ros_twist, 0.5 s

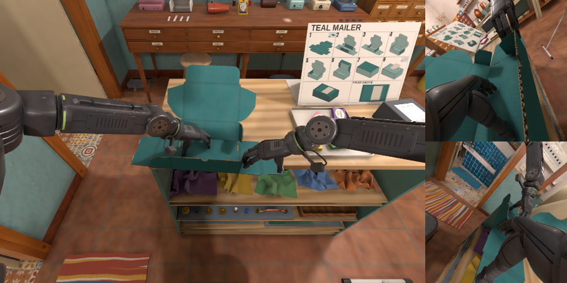R 453 -151 865, 1 9 -100, 15 99 9, 81, tips 13 -12 103, 18 91 103, 4 91 105, -10 91 101, -23 87 86. L 535 55 845, 1 -1 -100, -46 89 -1, 78, tips 13 6 105, 18 -85 105, 3 -84 106, -11 -85 102, -24 -84 88. Base. Head 0 50. Camera 128 0 1376, 64 0 -77, 0 -100 0

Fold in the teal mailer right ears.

right_twist: {linear: {x: 0.004, y: 0.083, z: -0.010}, angular: {x: 0.00, y: 0.00, z: 0.00}}
right_gripper: {position: 0.081}
right_thumb: {thumb_x: 0.000, thumb_y: 0.000, thumb_z: 0.000}
right_index: {index_x: 0.000, index_y: 0.000, index_z: 0.000}
right_middle: {middle_x: 0.000, middle_y: 0.000, middle_z: 0.000}
right_ring: {ring_x: 0.000, ring_y: 0.000, ring_z: 0.000}
right_little: {little_x: 0.001, little_y: -0.002, little_z: 0.002}
left_twist: {linear: {x: 0.000, y: 0.001, z: 0.000}, angular: {x: 0.00, y: 0.00, z: 0.00}}
left_gripper: {position: 0.080}
left_thumb: {thumb_x: 0.000, thumb_y: 0.000, thumb_z: 0.000}
left_index: {index_x: 0.000, index_y: 0.000, index_z: 0.000}
left_middle: {middle_x: 0.000, middle_y: -0.001, middle_z: -0.002}
left_ring: {ring_x: 0.000, ring_y: 0.000, ring_z: 0.000}
left_little: {little_x: 0.000, little_y: 0.000, little_z: 0.000}
cmd_vel: {linear: {x: 0.000, y: 0.000}, angular: {z: 0.000}}
head: {pan: 0.00, tilt: 0.00}
